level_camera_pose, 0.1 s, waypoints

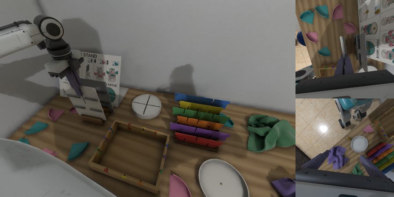R 368 240 -2, 0 100 0, -45 0 89, 128. L -300 369 427, 0 100 0, 23 0 97, 4. Base. Camera 584, 0 69 72, 100 0 0
R592560249500600500455500589128 L425592357500600500523500597004 B500500500

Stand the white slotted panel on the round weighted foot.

R592560249500600500454500589128 L425587357500600500523500597000
